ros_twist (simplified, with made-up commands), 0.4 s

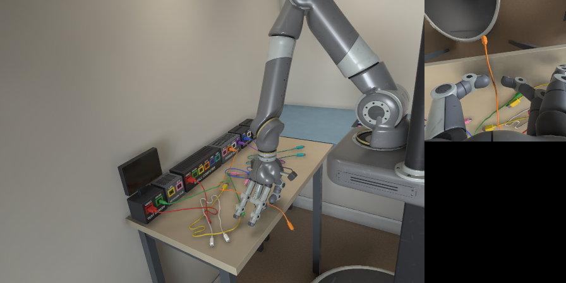R 335 202 19, 1 7 -100, 11 99 7, 22, tips 0 -24 158, 30 122 159, 0 21 160, -30 123 158. Base. Camera -143 940 653, 63 -67 -40, -76 -64 -13

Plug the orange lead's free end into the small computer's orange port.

twist: {linear: {x: 0.057, y: -0.030, z: 0.048}, angular: {x: -0.04, y: 0.00, z: -0.06}}
gripper: {position: 0.022}
thumb: {thumb_x: 0.000, thumb_y: 0.000, thumb_z: 0.000}
index: {index_x: 0.000, index_y: 0.000, index_z: 0.000}
middle: {middle_x: 0.000, middle_y: 0.000, middle_z: 0.000}
ring: {ring_x: 0.000, ring_y: 0.001, ring_z: -0.002}
cmd_vel: {linear: {x: 0.000, y: 0.000}, angular: {z: 0.000}}
